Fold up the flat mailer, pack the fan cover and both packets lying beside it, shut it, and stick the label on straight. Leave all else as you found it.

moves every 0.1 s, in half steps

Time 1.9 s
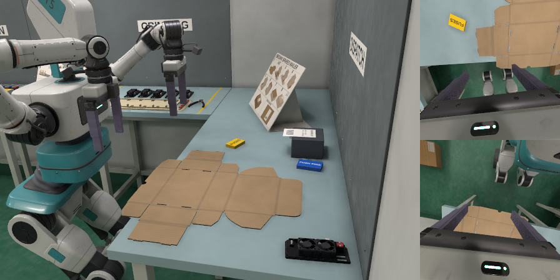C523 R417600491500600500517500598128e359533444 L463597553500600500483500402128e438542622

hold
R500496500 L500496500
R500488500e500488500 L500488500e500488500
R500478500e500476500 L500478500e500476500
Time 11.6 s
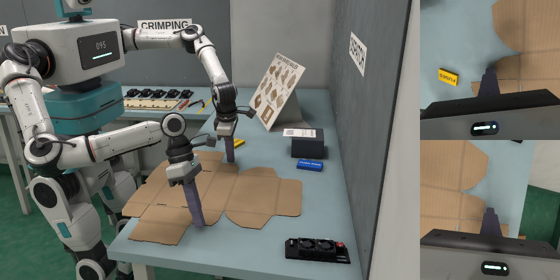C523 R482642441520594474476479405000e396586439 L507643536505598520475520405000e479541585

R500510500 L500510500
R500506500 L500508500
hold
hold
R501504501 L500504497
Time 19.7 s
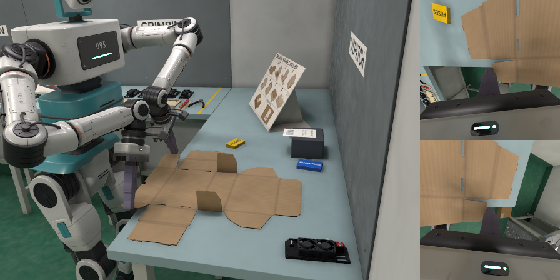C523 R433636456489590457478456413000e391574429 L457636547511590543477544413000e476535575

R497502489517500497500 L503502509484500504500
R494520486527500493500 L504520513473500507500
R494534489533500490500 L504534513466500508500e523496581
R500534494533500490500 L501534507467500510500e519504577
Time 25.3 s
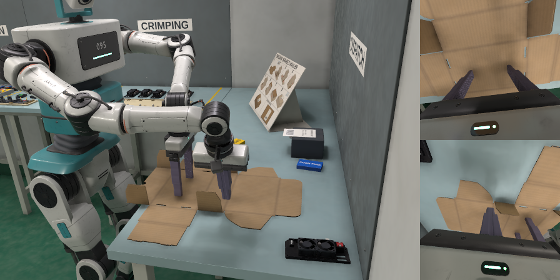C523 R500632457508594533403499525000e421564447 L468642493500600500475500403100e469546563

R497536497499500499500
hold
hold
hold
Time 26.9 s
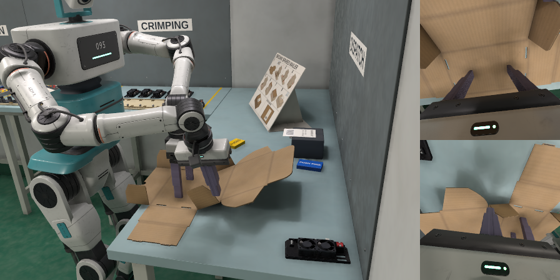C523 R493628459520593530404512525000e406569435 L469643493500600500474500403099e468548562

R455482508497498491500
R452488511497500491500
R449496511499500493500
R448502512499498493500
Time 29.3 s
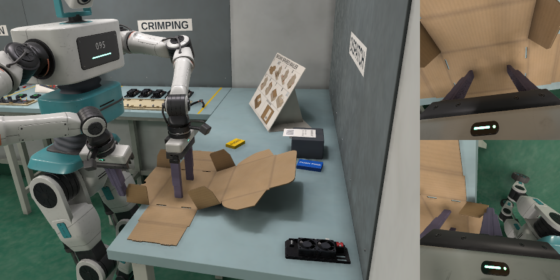C523 R425635476508594533403500525000e355561418 L469643493500600500474500403099e468548562

R523474492
R530472490
R537472489
R543472489
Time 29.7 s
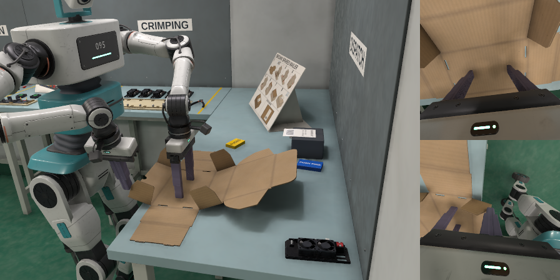C523 R430629475507594533403499524000e358562418 L469643493500600500475500403100e468548562

R547476488 L497528503
R551480486
R555488485500502500500
R557498484500502503500
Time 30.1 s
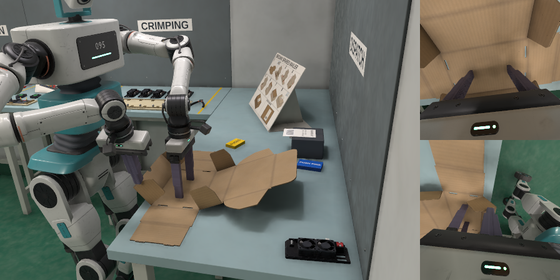C523 R440624473507594534403498525000e366564419 L469643493500600500475500403100e468548562

R554506484501500507500
R548514484501500513500
R540520486501500513500
R531522489501500510500
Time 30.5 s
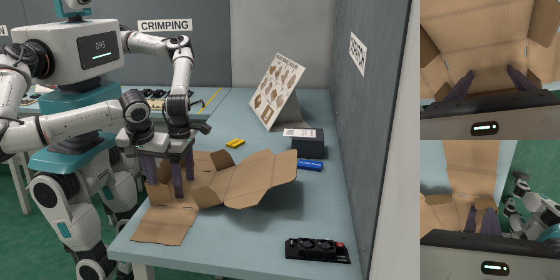C523 R450625471500593536403490524000e378568422 L469643493500600500475500403100e468548562

R520524492500502508500
R511524494499502504500
hold
hold
hold
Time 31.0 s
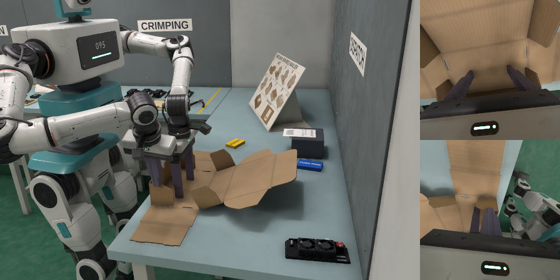C523 R452626470499593536404489525000e382569423 L469643493500600500475500403100e468548562

L497484503
L496438504
L490392501500498500500e511426517
Re499496499 L474382505e508418517
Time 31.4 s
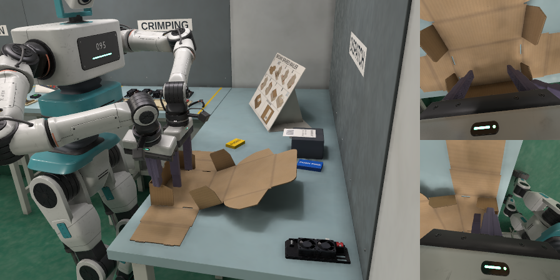C523 R452626470498593536404489525000e382570423 L468630493500600500475500403100e470539564

L445412512500498500500e504436516
L422454518e499456507
L432502516
L456538509
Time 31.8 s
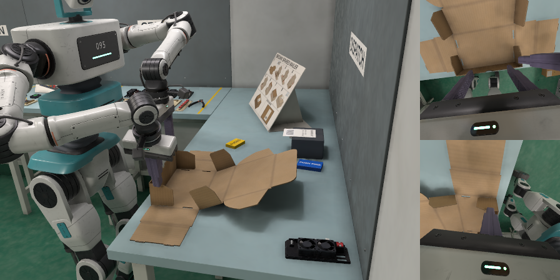C523 R452626470498593536404489525000e382569423 L454619497501600499476500403100e470529567

L479544504
L494534500
L503526500
L504524499
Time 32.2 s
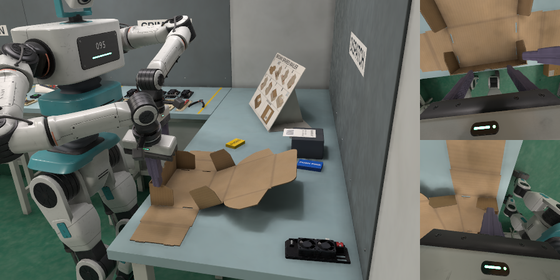C523 R452626470499593536404489525000e382568423 L451625497501600500476500403100e470532565

L507526499
L509528497
hold
hold
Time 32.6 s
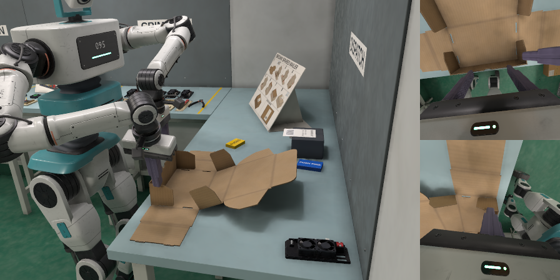C523 R452626470499593536404489525000e382568423 L451625497500600500476500403100e470532565

R509484494500498506540
R528452489501498507540
R567440482501500504540
R592456474500498506540
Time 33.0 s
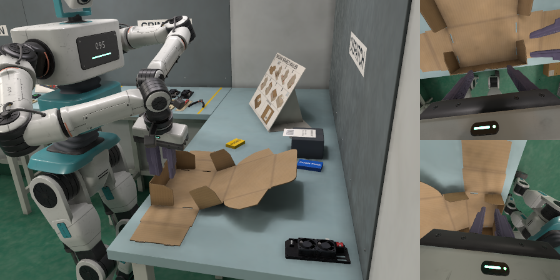C523 R462616467495593537404485524038e391566425 L451625497500600500476500403100e470532565

R604480471501498507525
R604498471501500507500
R592518474500500506500
R578538477500498503500
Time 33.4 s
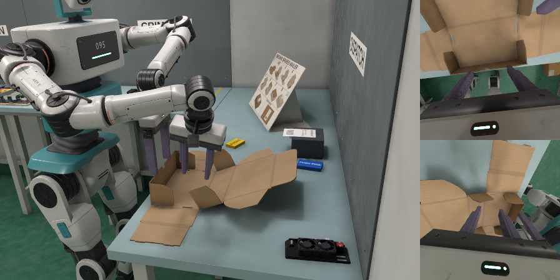C523 R482616462489592538405479523052e413561437 L451625497500600500476500403100e470532565

R555552482
R528556489497500500500
R507550493
R494536497
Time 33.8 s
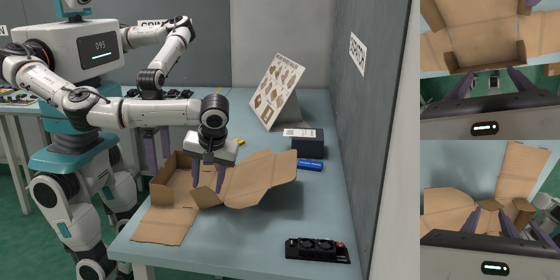C523 R487626461488592537405479522052e421561446 L451625497500600500476500403100e470532565

R482514501
R467500507500502497500
R455492511500500494500
R443494511500500494500
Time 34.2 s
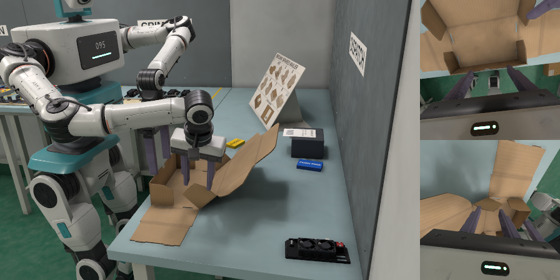C523 R479623463493593536404484523052e411565437 L451625497500600500476500403100e470532565

R443502511499500496500
R448510512499500496500
R453514512501500496500
R457518511501500496500
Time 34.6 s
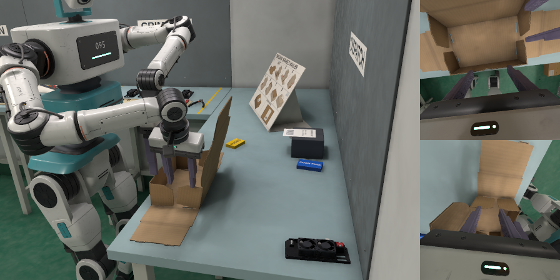C523 R469624466499594535403491523052e398567429 L451625497500600500476500403100e470532565

R463518508500500494500
R466520505499500493500
R475522503497498491500
R482526501497498494500
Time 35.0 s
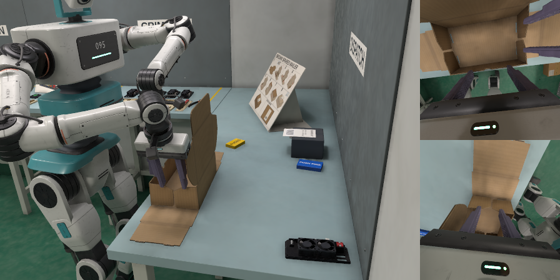C523 R464626467508594533403501523053e387569425 L451625497500600500476500403100e470532565

R486526503499500499500
R487524501501500504500
hold
hold
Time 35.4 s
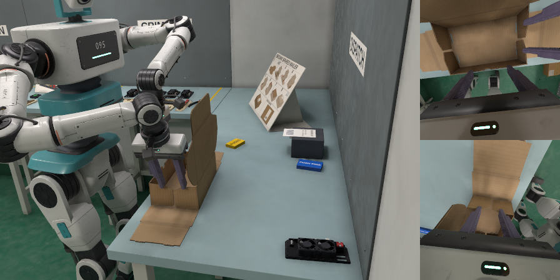C523 R464626467511594533403503524052e385569424 L451625497500600500476500403100e470532565

R489526500 L515492516503500500460
R489528500 L522458537504500499460
R487532501 L529442570506500500460
R489534500 L536452599510500499500
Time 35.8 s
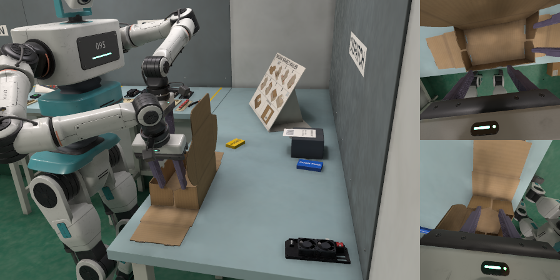C523 R464626467511594534403503524052e385569424 L456616509501600503476503403091e473527573

L543472615511500497500e525458588
L545488618513500499460
L548496618513500499460
L551504618514500497460
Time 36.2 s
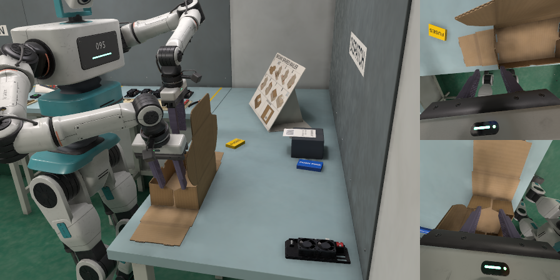C523 R464626467511594534403503524052e385569424 L466613535503599511476511403060e478520594

L557512615514498497460
L564520608513500499460e502498579
L570538594510500499471
L571556579509500497500
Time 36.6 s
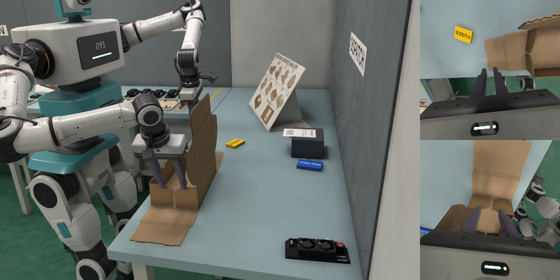C523 R464626467511594534403503524052e385569424 L480620558505598518477519404020e479521612

L556578557
L536592534
L520586517
L510568504
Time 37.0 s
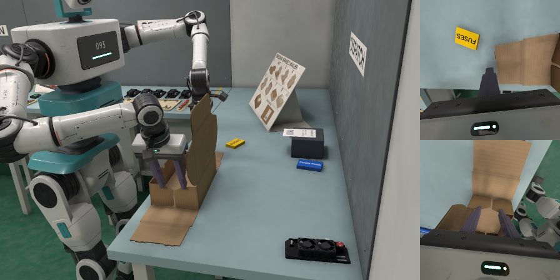C523 R464626467511594534403503524052e385569424 L486638565505598520477520405000e481531616

L504538499
hold
hold
hold
hold
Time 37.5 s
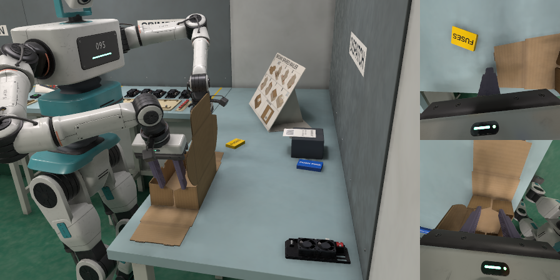C523 R464626467511594534403503524052e385569424 L486641565505598520477520405000e481534615

hold
L501502496
hold
L503502497
hold
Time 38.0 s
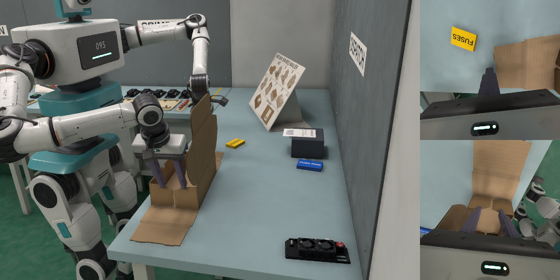C523 R464626467511594534403503524052e385569424 L487641565505598520477520405000e481534615

hold
hold
L500514497501500501500
L501524496
L500518492
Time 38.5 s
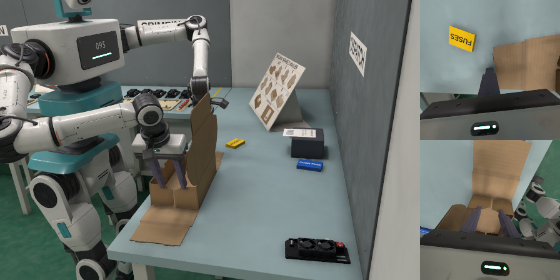C523 R464626467511594534403503524052e385569424 L487643565505598520477521405000e482536613

L497504486503500500500
L497496486507500499500
L500486492514500497500
L500476492523500495500e498482438
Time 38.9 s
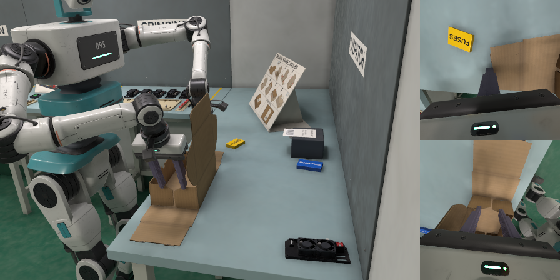C523 R464626467511594534403503524052e385569424 L486642563506596527477527406000e482535608

L500470489527500493500
L499468484530500493500
L499466479530500493500
L496466473524500493500
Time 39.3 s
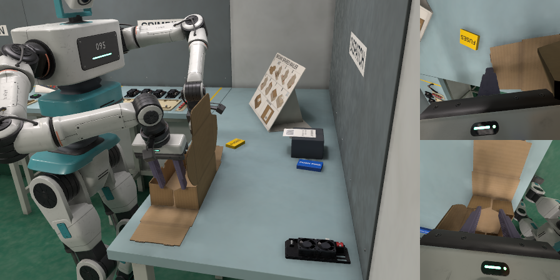C523 R464626467511594533403503524052e385569424 L486635562511587548480549415000e480533590

L495466469516500496500
L495470466
L495474463496502501500
L493482462490502501500
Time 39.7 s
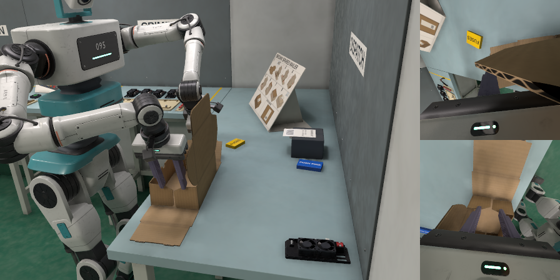C523 R464626467511594533403503524052e385569424 L484628556512583555480556419000e478532583

L496488467486500503500
L503500494484500504500
L511512528486500503500
L515532547482500504500
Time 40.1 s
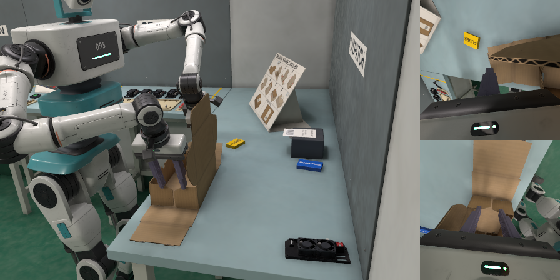C523 R464626467511594534403503524052e385569424 L485627556511588547480548415000e479529589

L515552550476500507500
L509568538472500508500
L504568521472500508500
L501542501480500505500
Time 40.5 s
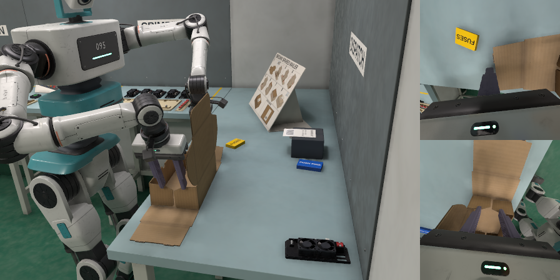C523 R464626467511594534403503524052e385569424 L486640565506596528478528407000e482534609

L500510486487500504500
L497486480486500503500
L497472483486500503500
L496464479489500503500e496474518
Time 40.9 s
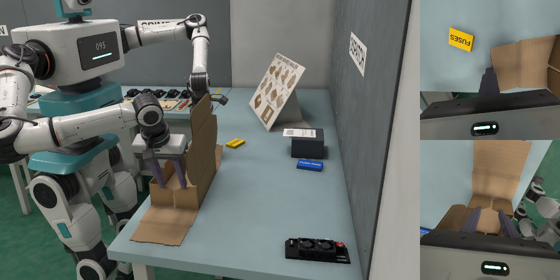C523 R464626467511594534403503524052e385569424 L486638562504598517477517404000e481533615

L496464473491500503500
L496468470490500504500
L495474469483500505500
L493480465462500509500
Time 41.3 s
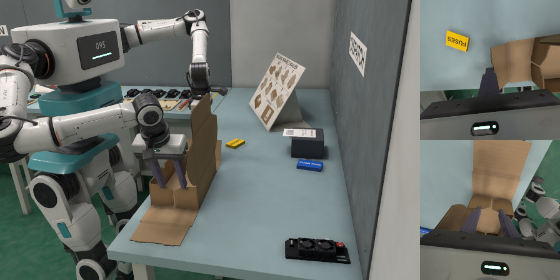C523 R464626467511594534403503524052e385569424 L484631556501600507477507403000e480530618

L492486460443500514500
L492492460436500518500
L492496460438500516500
L495498472456498509500
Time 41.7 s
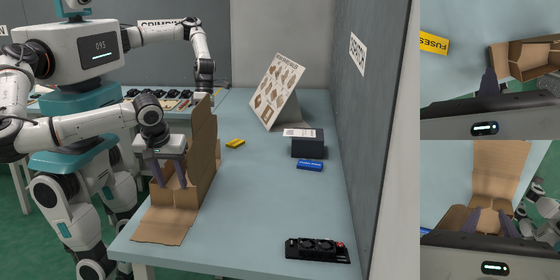C523 R464626467511594534403503524053e385569424 L482628548490592463478462410000e474539641

L499506482477500505500
L500528489
L503550500503500500500e509512483
L508548526521500496500
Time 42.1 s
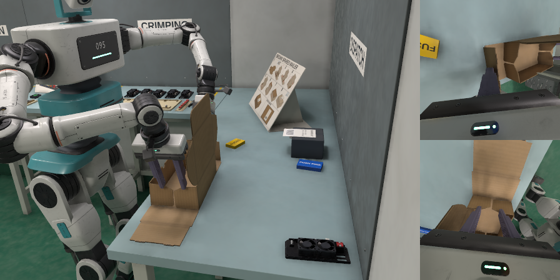C523 R464626467511594534403503524052e385569424 L482633546489588455479453414000e473543643

L512532547533500493500
L511516534523498495500
L506506511
L503502503503500500500
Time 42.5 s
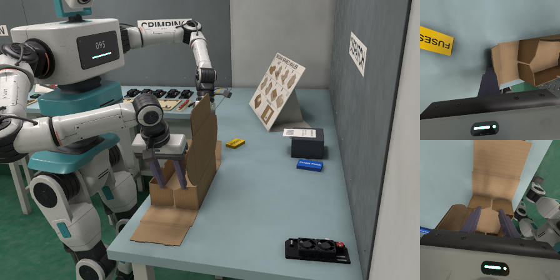C523 R464626467511594534403503524052e385569424 L484637553492594468479467408000e474541640

hold
L501500499500500500540
L503500497500500500540
L503502497500500500540
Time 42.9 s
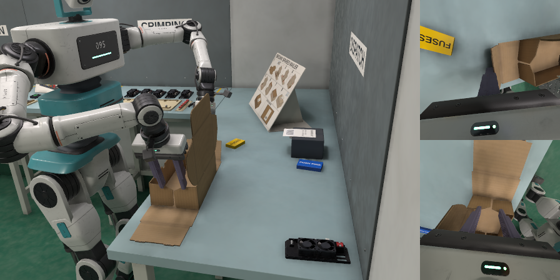C523 R464626467511594534403503524052e385569424 L484637553492595468478468408000e474541640

L503502497500500500540
L501502499500500500540
L501502499501500501540
L500502497501500501525
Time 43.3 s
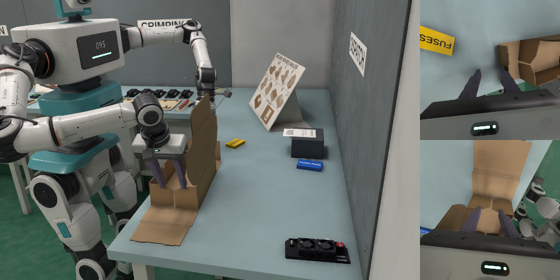C523 R464626467511594534403503524052e385569424 L484637553492595469478468408060e474541640

hold
L501504496503500500500
L500520494516500496500
L500534494528500492500
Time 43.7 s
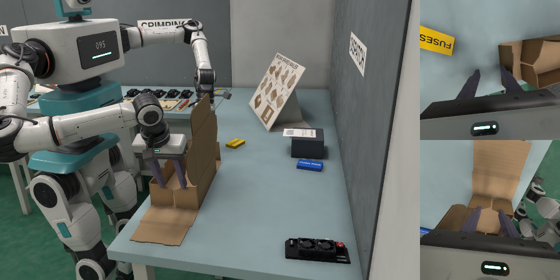C523 R464626467511594533403503524052e385569424 L484640553494597476478475406060e476540637

L499530496535500493500
L500518494534500492500
L499504490520500495500
L497490486504500499500
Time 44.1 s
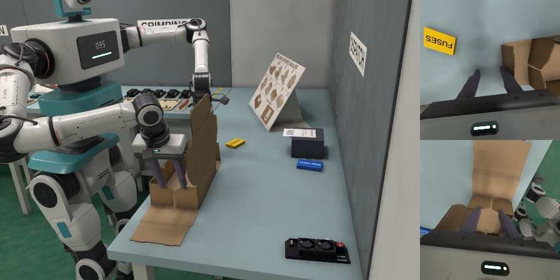C523 R464626467511594534403503524052e385569424 L484641553499600495477494403059e480538622

L496474482491500503500
L495462474483502505500e493484527
L493458465482502504500
L491460456484500504500
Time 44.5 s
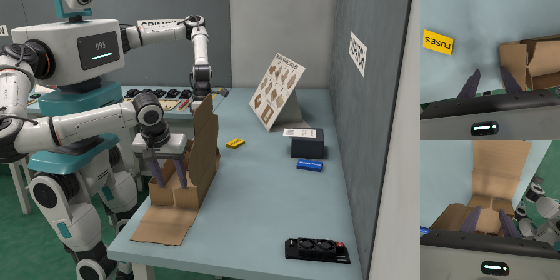C523 R464626467510594534403502523055e385569424 L483633549496599485477485404059e479535626

L489466452484500504500
L491474453484500504500
L492480463487500504500
L495484472490500504500
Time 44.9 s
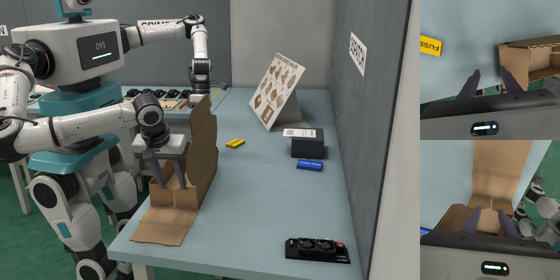C523 R464626467510594534403502523050e385569424 L481627541494597475478475406060e479534627

L493488462491500503500
L489490449491500503500
L486496440493500501500
L487500438496500501500e510500451
